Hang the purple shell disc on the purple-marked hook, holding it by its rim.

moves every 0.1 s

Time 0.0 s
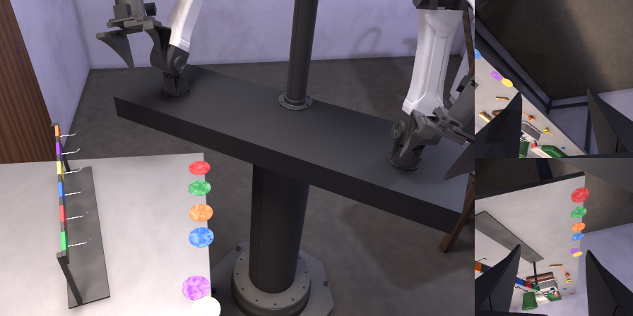C541 R451618460514585449597479492075 L574619378462591482587529461075

L500500500500500500460
L495502491499503499460
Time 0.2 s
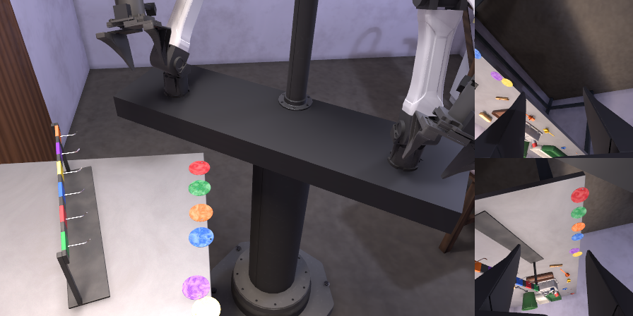C541 R451618460514585449597479492075 L574619378462591482587529461054

L487505477496509498466
L473510460493516498500
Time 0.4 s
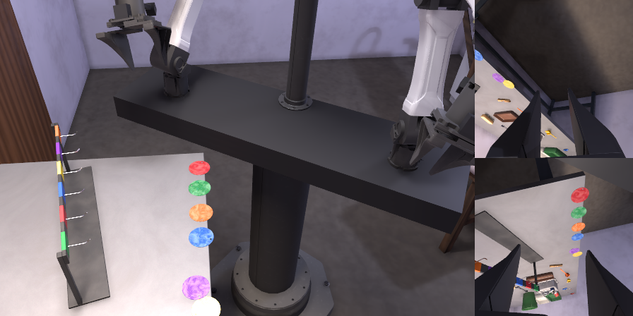C541 R451618460514585449597479492075 L572620377461591485586529458032

L458515443489522498500
L446518434485525499500
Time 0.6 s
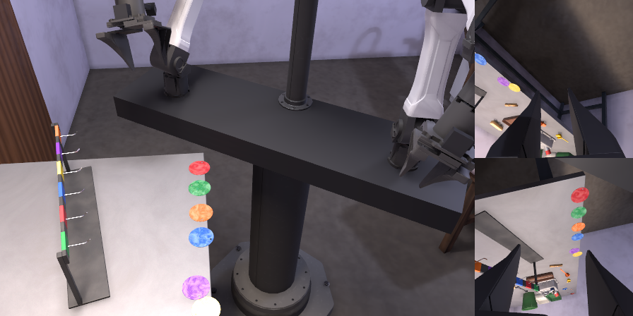C541 R451618460514585449597479492075 L566622371461591488581528448032

L436521434483527500500
L430523439483527501500
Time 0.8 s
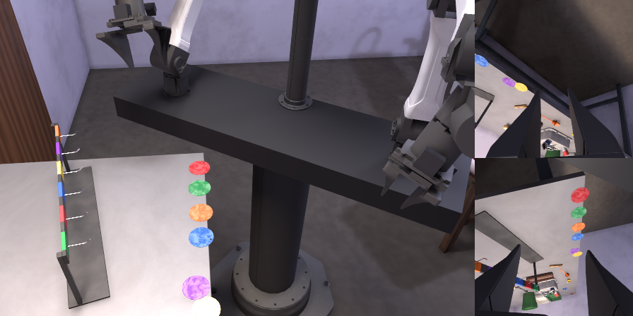C541 R451618460514585449597479492075 L557626364459591489573526436032

L425524445483526502500
L422526452483526502500
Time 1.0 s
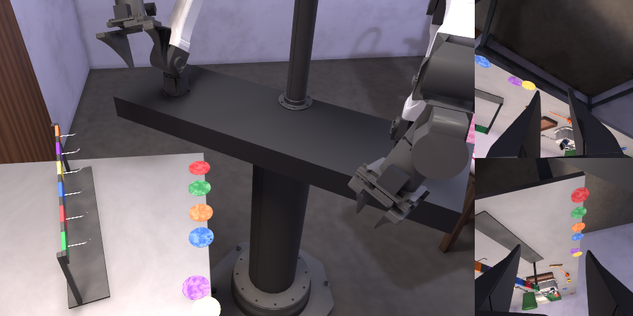C541 R451618460514585449597479492075 L546630358457590491563523426032

L419528459483525503500
L417530468484524504500
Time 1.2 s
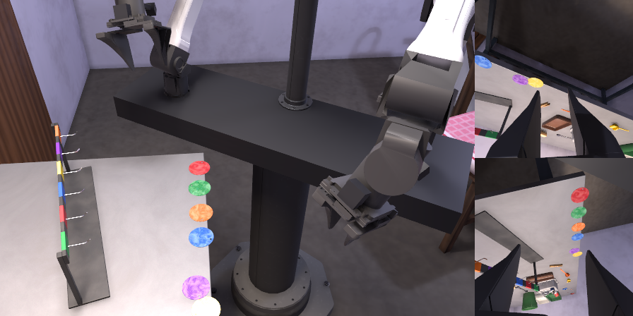C541 R451618460514585449597479492075 L535635354455589491553519417032

L416532475484524504500
L415535482485523505500
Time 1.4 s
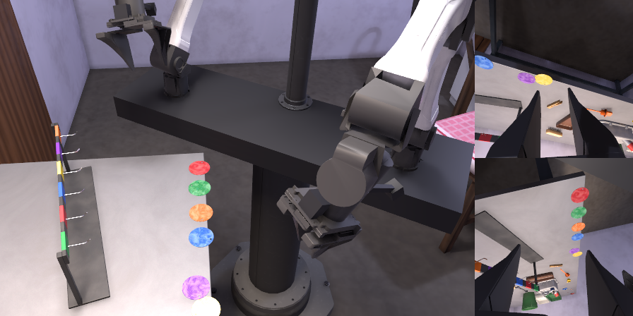C541 R451618460514585449597479492075 L526638352453588492546516412032

L415537488486522505500
L415538494486522506500
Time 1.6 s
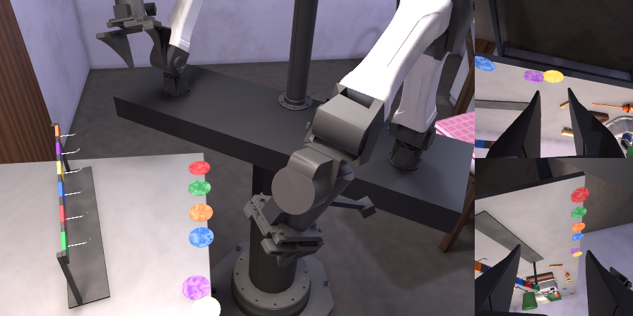C541 R451618460514585449597479492075 L512646352451587494532512406032

L416539500487521506500
L420538506487520506500
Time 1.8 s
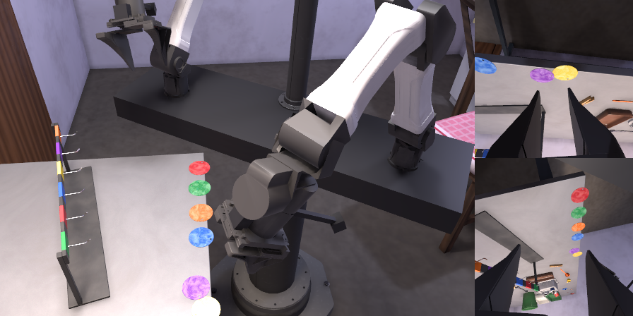C541 R451618460514585449597479492075 L500652354449586496522509403032

L426535511488519506500
L438530511489516506500
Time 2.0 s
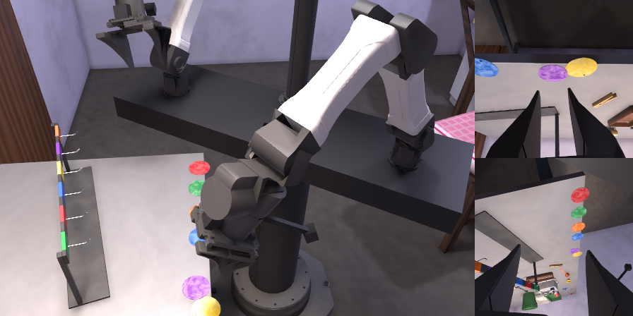C541 R451618460514585449597479492075 L490658357447585498512506401032

L451522509491513505500
L465514502
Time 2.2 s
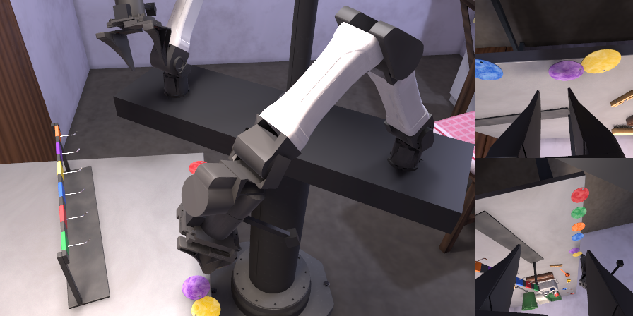C541 R451618460514585449597479492075 L485661360446584499507504400032

L476507497494505504500
hold
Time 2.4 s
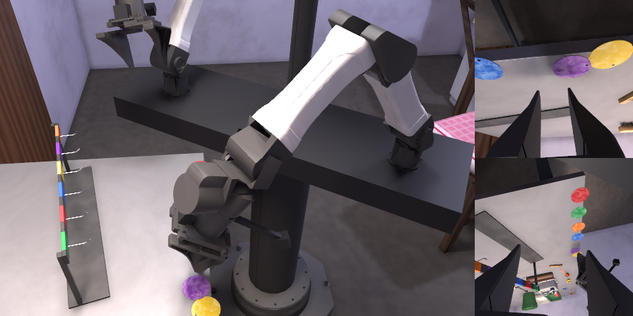C541 R451618460514585449597479492075 L481662361444583500503502400032

hold
L493503491
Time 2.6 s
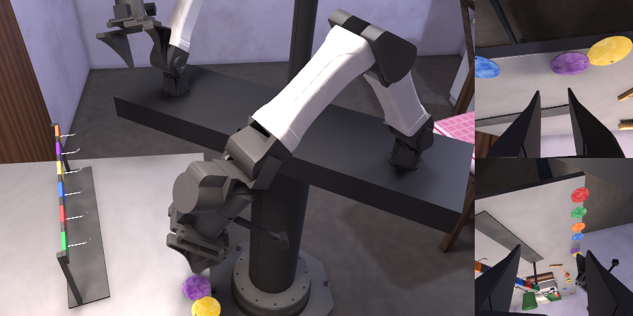C541 R451618460514585449597479492075 L480662360444583499503501400032

L492508485496500501500
L490513477
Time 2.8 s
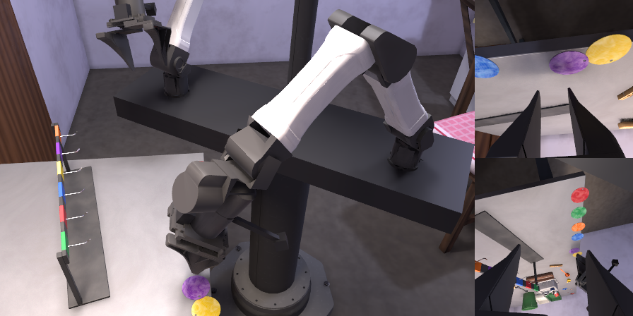C541 R451618460514585449597479492075 L480662360443582499503500400032

L488520473496499501500
L489524473496499501500
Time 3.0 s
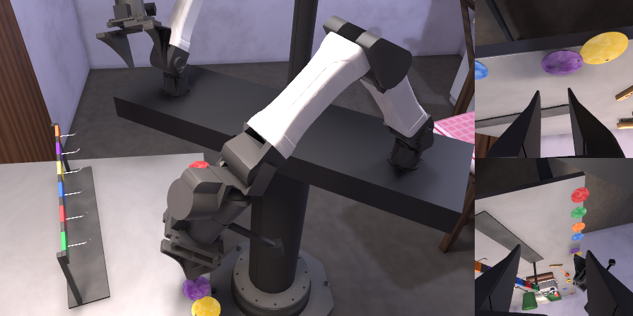C541 R451618460514585449597479492075 L478664357443582498503499400032

L493522478
hold
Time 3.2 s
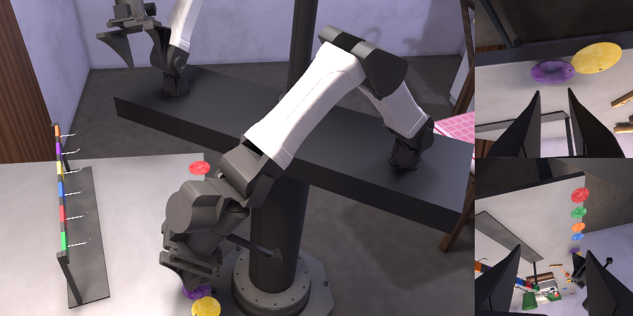C541 R451618460514585449597479492075 L478667354443582497504499400032

hold
hold
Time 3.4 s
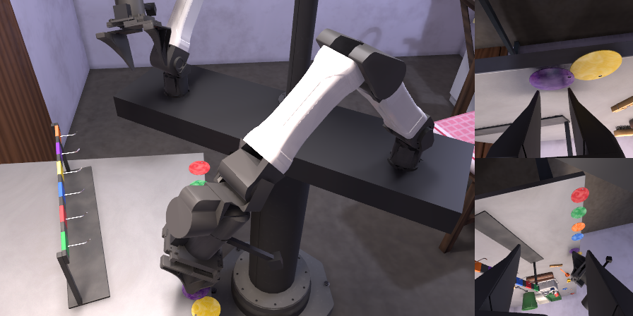C541 R451618460514585449597479492075 L478668354444583497504499400032

L499509496499501501500
L504517501501502499500
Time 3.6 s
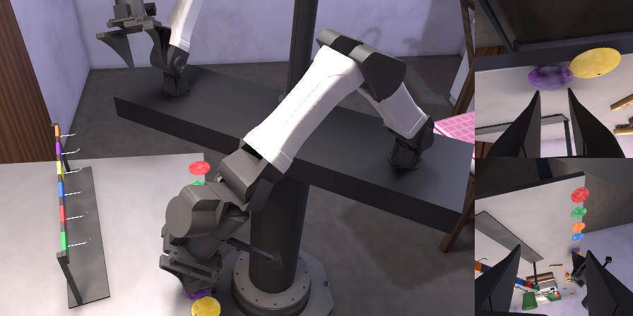C541 R451618460514585449597479492075 L478668354443582497504498400032

L508524504503502497500
L513531507504501495500
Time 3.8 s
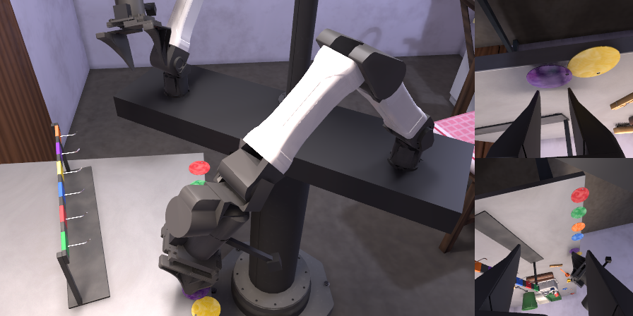C541 R451618460514585449597479492075 L478668354443582497503498400032

L521541511506501491500
L525546517508500489500
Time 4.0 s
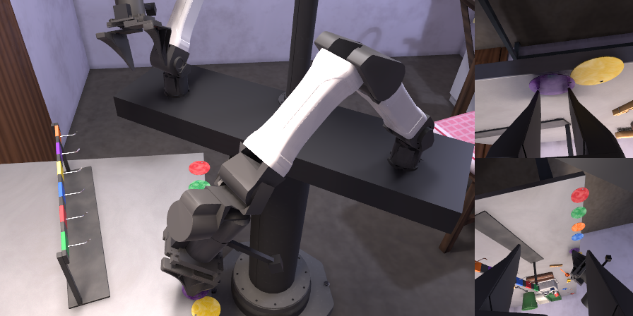C541 R451618460514585449597479492075 L478670354444583498503499400032

L521537526509499489500
L519530538510497489500
L523529545510495488500
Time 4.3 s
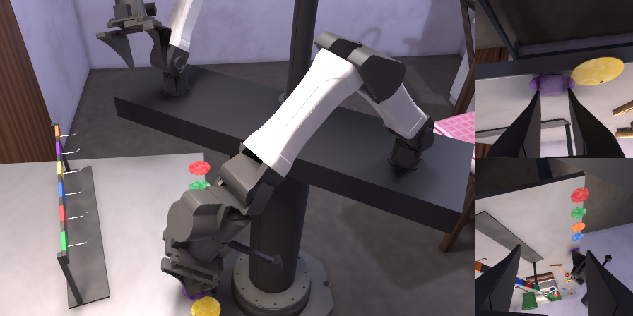C541 R451618460514585449597479492075 L478670355444583498503500400032

L529530550510493487500
L535530552510492485500
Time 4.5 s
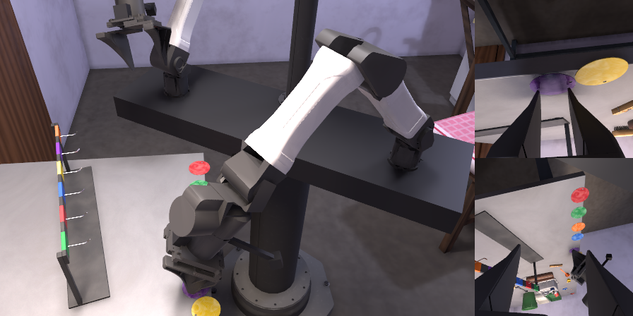C541 R451618460514585449597479492075 L478670357443582496506499400032

L540531549509491484500
L544531540508490484500
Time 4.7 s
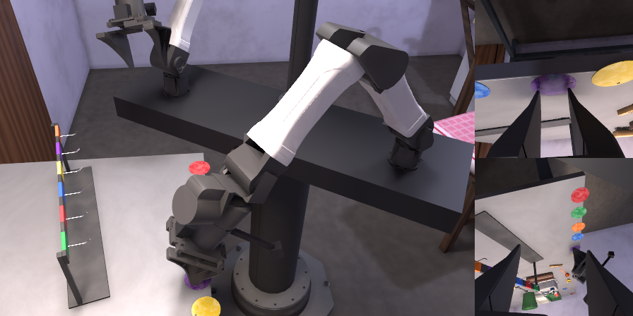C541 R450618460514585449597479492075 L479670362444582494509499400032

L546531531507490484500
L544531525507491484500
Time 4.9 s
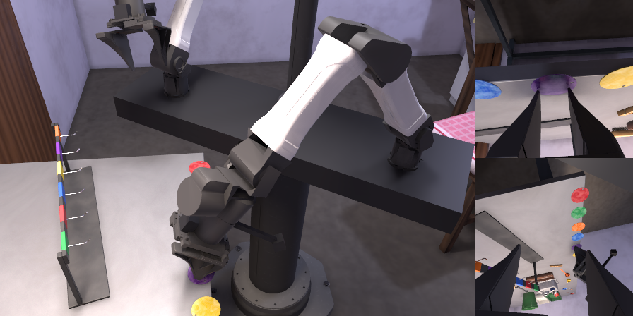C541 R451618460514585449597479492075 L480670363444582492512499401032

hold
hold
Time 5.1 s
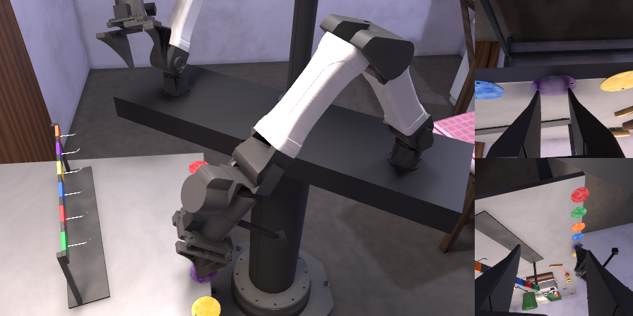C541 R451618460514585449597479492075 L482671364444582490516499401032

hold
L534535533513500483500
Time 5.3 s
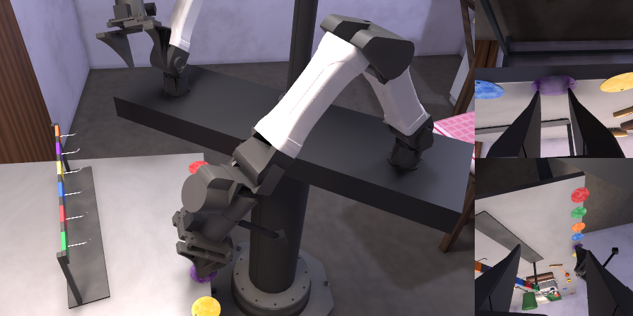C541 R451618460514585449597479492075 L482671364444582490517499402032

L532539540517502483500
L537536534514500483500
L542532525510498482500
L543531522508498482500
R500500500
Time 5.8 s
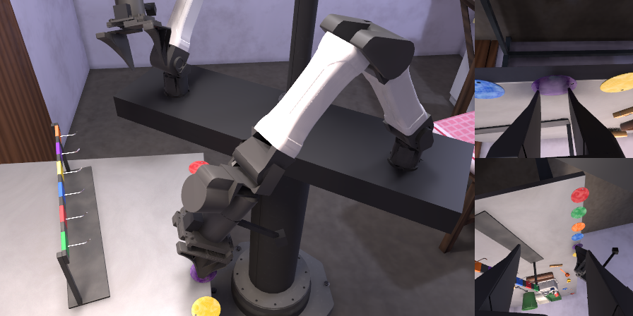C541 R450618460514585449597479492075 L482671364444582490517500402032

L543531523
hold
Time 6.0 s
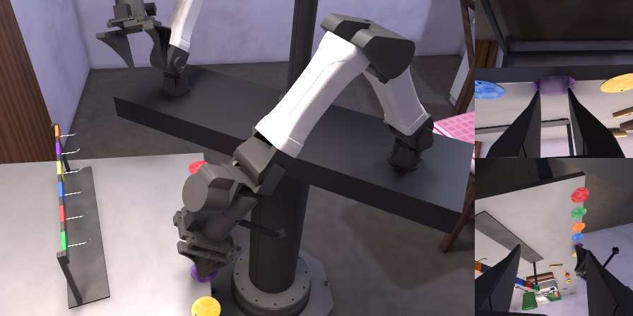C541 R451618460514585449597479492075 L482671364444582489518499402032

hold
R500500500500500500494 L531530518507499486500
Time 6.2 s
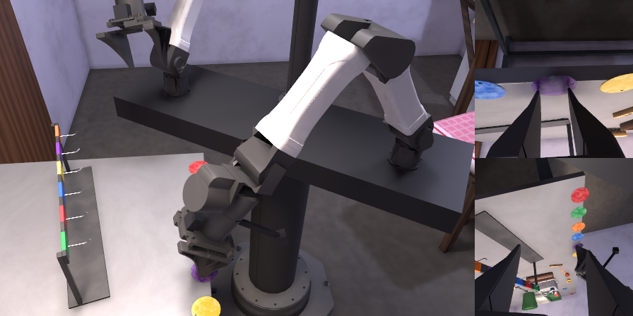C541 R451618460514585449597479492075 L482671364444582489518499402032

L520524513505499490500
L504503505501500498500
L490479499498500505500
L489465498498501505500
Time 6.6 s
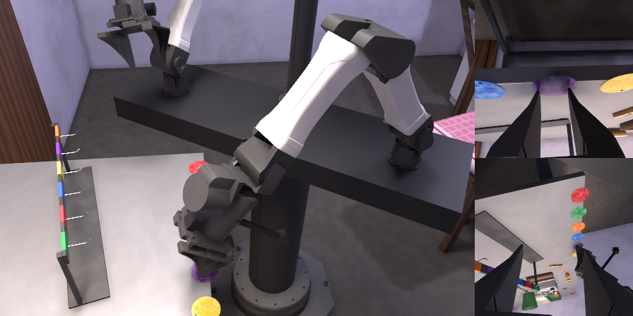C541 R451618460514585449597479492069 L482670364443582489518500402032

R498500498501500501500 L491452498499499504500
R488498488504498505500 L492432490503493506500
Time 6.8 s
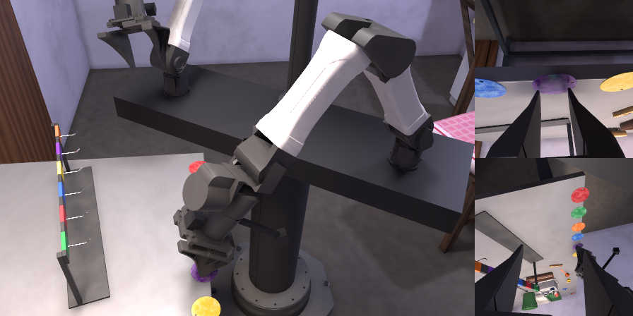C541 R451618460515585449597479492069 L482669364443582490518500402032

R477497474508496511500 L492416480506484510500
R464495451510493520500 L495410469511474514500
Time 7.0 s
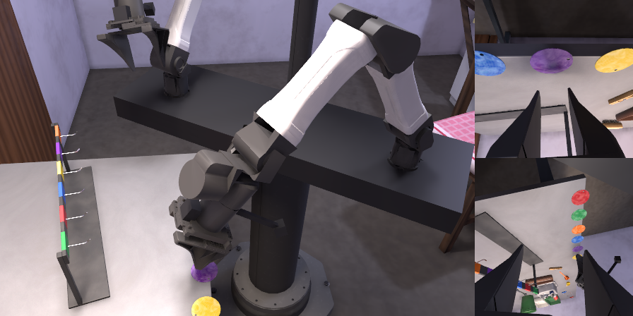C541 R450619459515586451597479493069 L481663363442581489520500402032

R455494430511491527500 L501412463516467516500
R454499415510491533500 L509417460521463517500
